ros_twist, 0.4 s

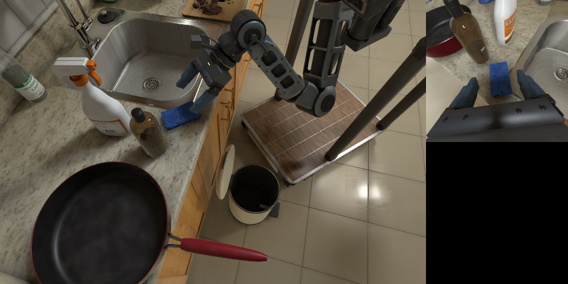R 791 58 993, 77 -5 -64, -6 -100 1, 84. Camera 914 473 1534, -18 -42 -89, -87 49 -5

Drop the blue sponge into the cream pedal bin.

twist: {linear: {x: 0.076, y: -0.012, z: -0.086}, angular: {x: 0.00, y: 0.01, z: -0.06}}
gripper: {position: 0.084}
